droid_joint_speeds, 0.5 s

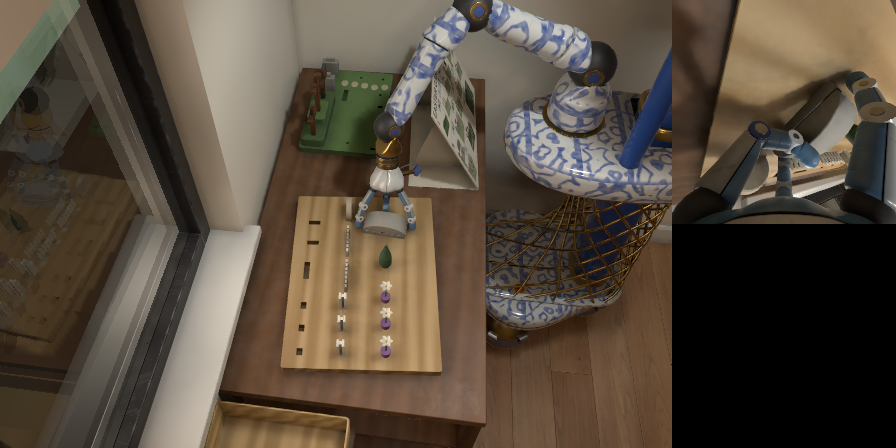R joints 2 60 34 90 -16 31 -64, 531 282 24, -3 37 -93, -5 93 37, 108, tips 0 27 97, 70 40 147, -69 40 147. Torso joints 548. Base. Camera 482 1279 1299, 11 -60 -79, -99 -13 -4

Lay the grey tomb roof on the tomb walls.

[0.00, 0.01, 0.00, -0.01, -0.01, 0.01, -0.02, 0.29, 0.000, 0.003, 0.005, -0.012, -0.008, 0.000, 0.013, -0.007, 0.000, 0.000, 0.000, 0.000, 0.000]
